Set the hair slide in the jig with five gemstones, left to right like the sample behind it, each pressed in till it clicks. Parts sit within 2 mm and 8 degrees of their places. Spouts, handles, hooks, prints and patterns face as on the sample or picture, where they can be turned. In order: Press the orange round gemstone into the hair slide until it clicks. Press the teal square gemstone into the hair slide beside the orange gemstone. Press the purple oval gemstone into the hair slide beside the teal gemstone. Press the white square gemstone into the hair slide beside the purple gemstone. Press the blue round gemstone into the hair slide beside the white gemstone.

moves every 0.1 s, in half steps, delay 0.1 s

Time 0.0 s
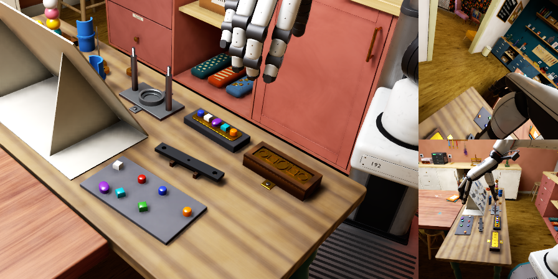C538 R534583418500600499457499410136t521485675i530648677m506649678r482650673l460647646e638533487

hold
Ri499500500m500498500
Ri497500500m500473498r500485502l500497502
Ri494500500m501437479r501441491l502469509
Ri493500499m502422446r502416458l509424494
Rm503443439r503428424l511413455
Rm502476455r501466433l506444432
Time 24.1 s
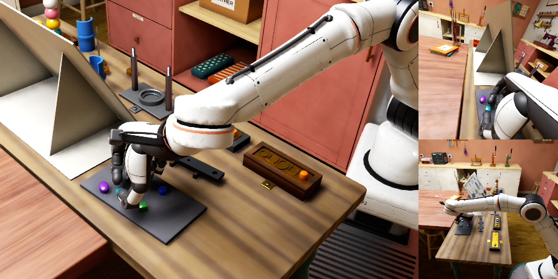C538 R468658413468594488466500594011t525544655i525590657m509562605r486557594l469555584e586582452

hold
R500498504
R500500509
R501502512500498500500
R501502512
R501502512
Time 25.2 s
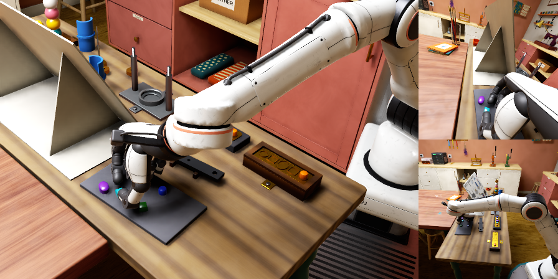C538 R468661416468594488465500594011t525544655i525590657m509562605r486557594l469555584e587581453

R502510501
R502510501
R502510501
R502498501i499500500
R502496501
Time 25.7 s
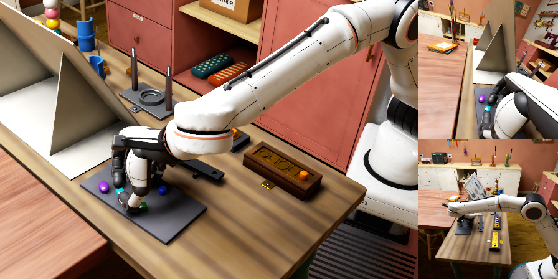C538 R468663416468594488465500594010t525544654i525589656m509562605r486557594l469555584e586582453

hold
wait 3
R502494501
R502490501
hold
hold
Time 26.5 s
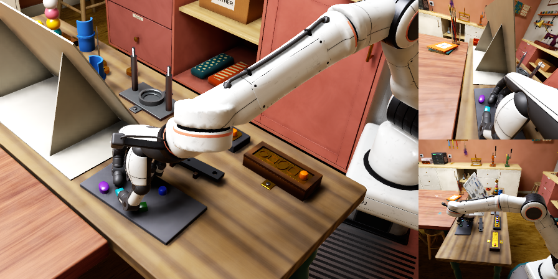C538 R468661416468594488465500594011t525544655i525590657m509562605r486557594l469555584e586582453

hold
R500498504t500505500i501495500
hold
R502496505i501495500
Rt499503500i500495500
Ri500495500
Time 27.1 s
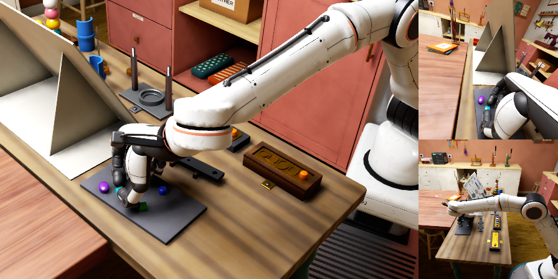C538 R468661417468594488465500594004t525548655i526585657m509562605r486557594l469555584e587582453

Rt500502500i500495500
Rt500503500i500494500
Rt500499500i500499500
Rt501501499i501498498m500500499r500500499
Rt501504498i501496497m500500496r500501496l501501497
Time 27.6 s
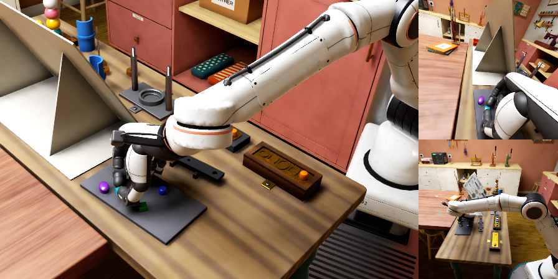C538 R468661417468594488465500594000t524550655i526581658m509562605r486557594l469555584e587581453

Rt501506497i501494496m500499495r500500496l501501496
Rm500500495r500500496
Rt500507497i501494497m500500495r500500496l501501496
Rm500500496r500500496
R502494501500498500500m500500496r500501496l501501497
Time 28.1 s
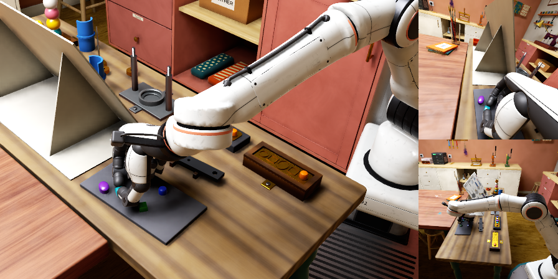C538 R468661417468594488465500594000t524550655i526580657m509562598r486557588l470557579e587581453

R504486502m500500496r500501496l500501497
R514476504500492500500
R524470506500484500500m500500496r500501496l500501497
R537466510499476502500
R547468512500470500500m500501497r499501497l500501497
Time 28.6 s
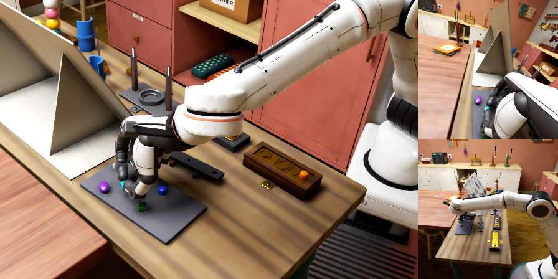C538 R471656417469594486457500590000t524550655i526580657m509562592r486558582l470558575e590578456

R553472514500466500500
R554476515500464500500m500502498r499502498
R557480514498464499500
R557482514498464499500
R555484513499464497500
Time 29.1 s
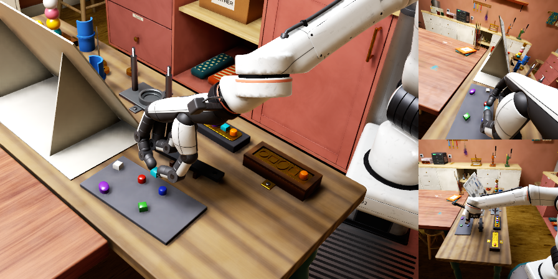C538 R486650420475594476430500571001t524550655i526580657m509564589r485560579l469559572e609567470

R555486513501464498500
R557488514500462500500
R555490513498462499500
R555490513498464499500
R554490515501464498500
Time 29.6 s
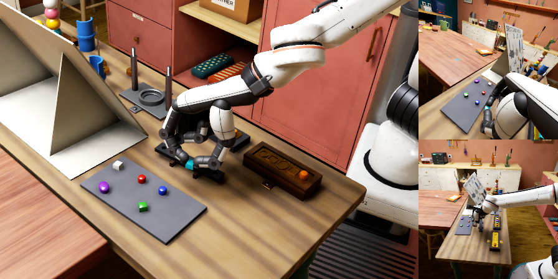C538 R501648423485594469409499542001t524550655i526580657m509564589r485560579l469559572e627563482

R554492515501462498500
R555494513499462497500
R555496513499462497500
R555496513499462497500
R556496512499464497500
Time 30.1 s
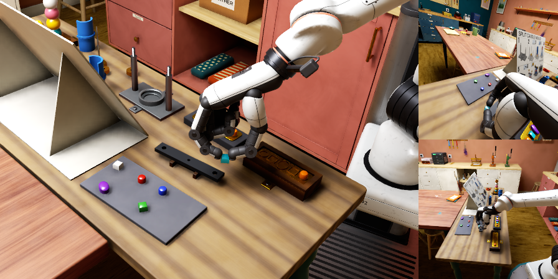C538 R517646427497594467400499508001t524550655i526580657m509564589r485560579l469559572e643564490

R556498512499464497500
R556500512499462497500
R556502512499460497500
R557502510499462497500
R559504511497462497500
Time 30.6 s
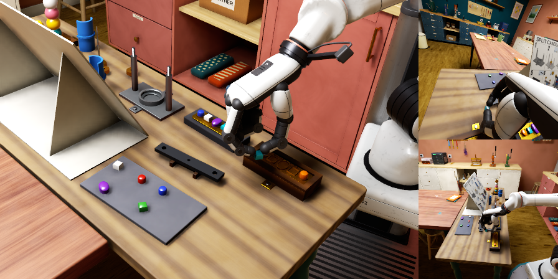C538 R533647430508594468404499473001t524550655i526580657m509564589r485560579l469559572e654566491

R557508510497462497500
R557510510499462497500
R552514510500464496500
R545518507500468496500
R531522503500474496500
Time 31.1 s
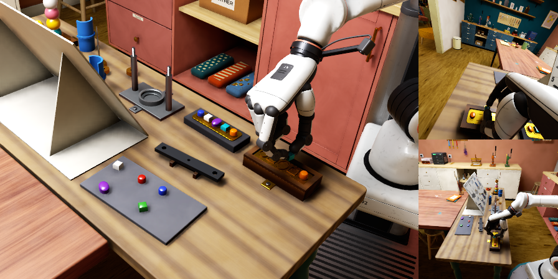C538 R548650433518594472418499443001t524550655i526580657m509564589r485560579l469559572e660568489

R519522502500482496500
R509520500
R501512498499496497500
R499506497
hold
